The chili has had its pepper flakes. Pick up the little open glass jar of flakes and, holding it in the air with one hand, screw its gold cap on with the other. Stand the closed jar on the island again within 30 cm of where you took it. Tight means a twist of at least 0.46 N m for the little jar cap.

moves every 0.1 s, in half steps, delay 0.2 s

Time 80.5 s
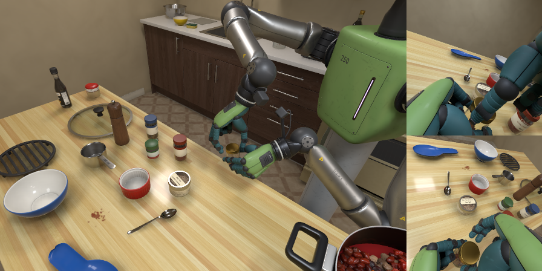C538 R523612381520597485402521504053t513509624i523577626m506577626r490540565l479539559e531544472 L522624379428551548555500583019t524487623i517450625m506455562r490457556l478458551e629649338

Rt501507501i500499499r500500501 Lt499464491
Rt502507501
Rt501505500 Lt498464491
Rt501501500i500499500m500499500
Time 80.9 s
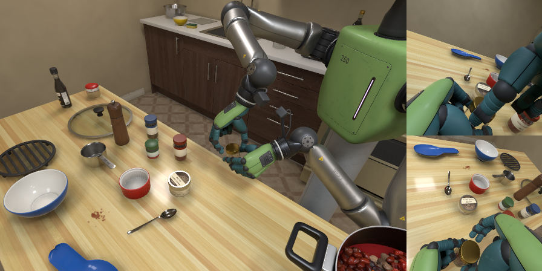C538 R523612381520597485402521504047t514514625i523576625m506577626r490540566l479539560e531544472 L522624379428551548555500583018t523486623i517450625m506455562r490457556l478458551e629649338

R504500501503498500500t501501500
R510502500509498501500t501505499i500497500m500497499r500500499l500500499 Lt499464491
R511502498510498502500t500502500i501500500m500499500r499500500l501500500
R510500497510498502500t500501500r499500500 Lt499465491i507531483
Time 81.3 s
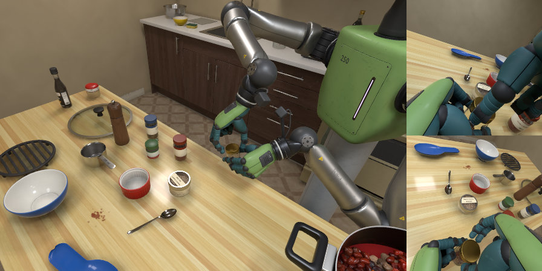C538 R524612381520597488402521504043t515517624i523575625m506575625r490540566l479539560e531543470 L522624380428551548555500583018t521486623i517450625m506455562r490457556l478458551e629649338

Ri500501500r500500501
hold
Rt500499500
Rt500504500i500495500
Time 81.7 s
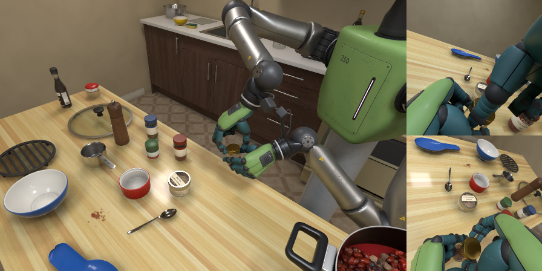C538 R525612381519598492402519504041t515520624i524576625m506575626r490540566l479539560e531542467 L522624379428551548555500583018t518486623i517450625m506455562r490457556l478458551e629649338

Lt500464491
Rt500504500i500500499
Rt500504500i500501500
Rt500506499i499494499m500496499r500500499l500500499
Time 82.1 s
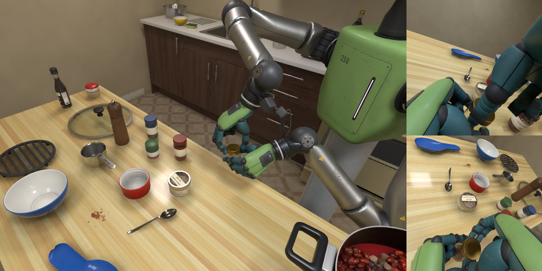C538 R525612381519598492402519504037t515523624i524575625m506575626r490540566l479539560e531542467 L522624379428551548555500583018t517486623i517450625m506455562r490457556l478458551e629649338

Rt501519495i499486498m500489497r500500497l500500498
Rt502523493i499484497m500487496l500500497
Rr500500497
Rt503523493i498485497m500488496r500500497l501500497
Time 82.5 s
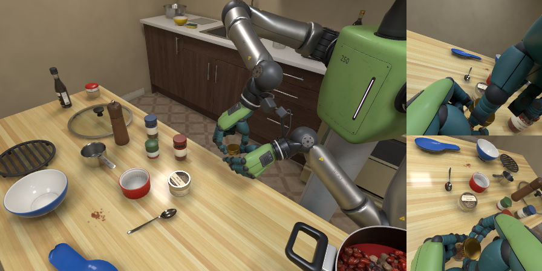C538 R525612381519598492402519504033t515525624i524573625m506573625r490540564l479539558e531542467 L522624379428551548555500583018t517486623i517450625m506455562r490457556l478458551e629649338

Rr500500497
Rr500500497l501501498
Rr500500497l500500498 Lt500464491
hold
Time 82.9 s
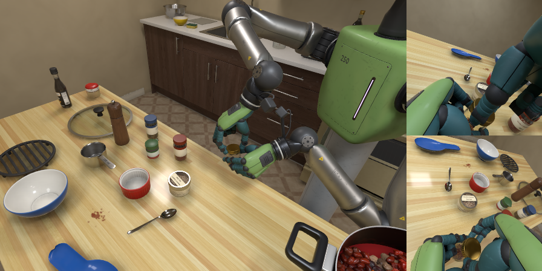C538 R525612381519598492402519504033t515525624i524573626m506573625r490540560l479540555e531542467 L522624379428551548555500583018t517486623i517450625m506455562r490457556l478458551e629649338

Rr500501498l500500498
hold
hold
Rt502517496i498490498m500492498l500501499
Rt501505499i500497499m500497499l500500501
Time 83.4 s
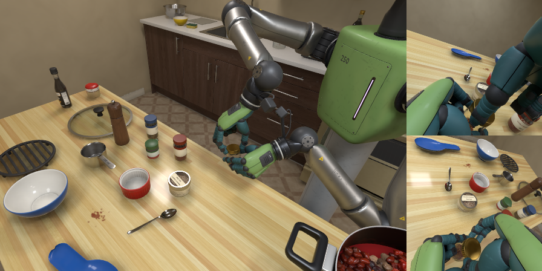C538 R525612381519598492402519504033t515525624i524573626m506573625r490541558l479540552e531542467 L522624379428551548555500583018t516486623i517450625m506455562r490457556l478458551e629649338

Rt500499500i500501500m500501500l500500501
Rt500499500i500501500m500501500
Rt500498500i500502500m500502500
Rt500498500i500502500m500502500
Ri500502500m500502500
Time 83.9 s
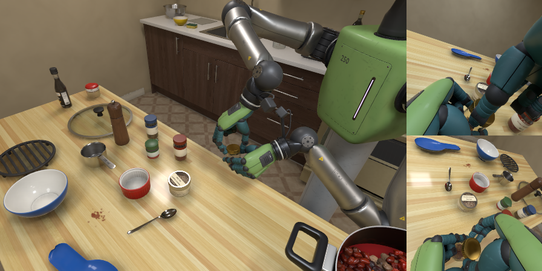C538 R525612381519598492402519504037t515523624i524575626m506575625r490541558l478540553e531542467 L522624379428551548555500583018t515486623i517450625m506455562r490457556l478458551e629649338

Ri501500500
R500502500i500499500
R497504500497502505500t500497500m500499500r500499503l501499502
R496504502494502508500i499499500m500498500r500498503l500499504
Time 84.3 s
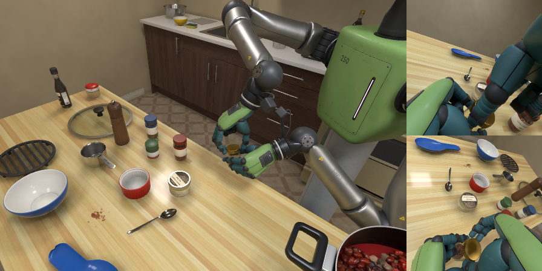C538 R525612381519598492402519504041t515521624i525577625m506577625r490541558l478540553e531542467 L522624379428551548555500583018t513486623i517450625m506455561r490457556l478458551e629649338

R499502502495502507500r500500505
Rl500500503
R500502500r500501503 Lt505465491
Rt500501500i500499500m500499500r500500503l501500503
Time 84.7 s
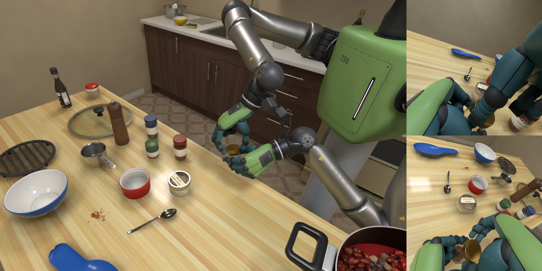C538 R525613381515598489401515505042t515519624i524576625m506576625r491540562l478539557e531542468 L522624379428551548555500583018t513486623i517450625m506455562r490457556l478458551e629649338

Rt500505500i500495500m500495500
Ri500495500l500500501
Rt500505500i500495500m500495500
Rt500501500i500499500m500499500
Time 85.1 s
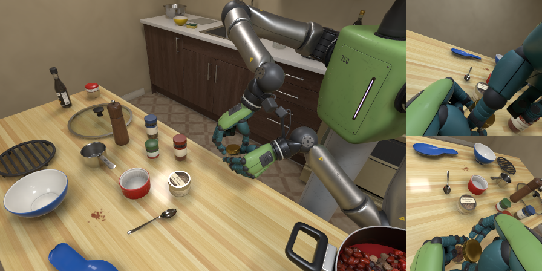C538 R525613381515598489401515505037t515521624i524573626m506573626r491540566l479539560e531542468 L522624379428551548555500583018t514486623i517450625m506455562r490457556l478458551e629649338

Rt501515497i499493499m500493498r500500499l500500499
Rt503528491i498487496m500487495r500500497l501500497
Rt504536487i498483495m500482493
Rt503530490i498485496m500484494r500500497l501501497 Lt506464491
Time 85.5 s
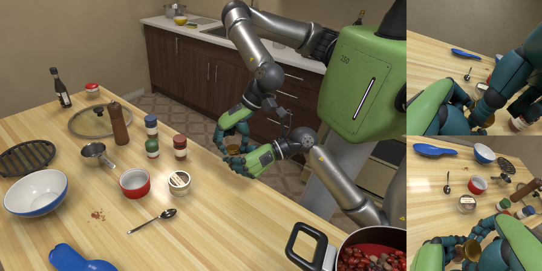C538 R525613381515598489401515505034t515523624i524570626m506572626r491540565l479539559e531542468 L522624379428551548555500583018t514486623i517450625m506455562r490457556l478458551e629649338

Rt501523493i498489497m500487495r500500497l501500497
Ri498489497l500500498
Rr499500497l500500498
Rm499488496l500500498
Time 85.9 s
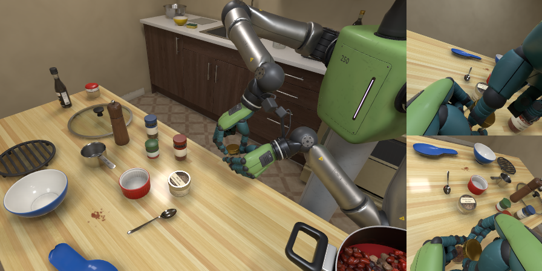C538 R525613381515598489401515505032t515524624i524570625m506572625r491540561l480539555e531542468 L522624380428551548555500583018t515486623i517450625m506455562r490457556l478458551e629649338

Rt501522493i499490497
Rt500511498i499495499m500494499
Rt500499500i499500500m501500500r501500501l500500501
Ri500501500m501501500
Rt500499500i500501500m500502500r500500501
Rt500499500i500502500m500502500
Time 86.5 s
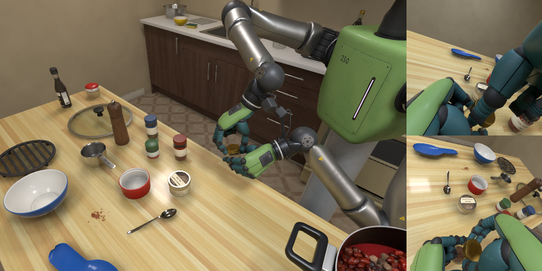C538 R525613381515598489401515505036t515521624i524572625m507573626r491540560l479539554e531542468 L522624379428551548555500583018t515486623i517450625m506455562r490457556l478458551e629649338

Rt500497500i500503500m500503500
Rt500495500i500505500m500504500r500500502l500500502
Rt500496500m500502500r500501504l500500504
Rt500498500i500502500
Rt500501500i500499500m500499500r500500504l500500504
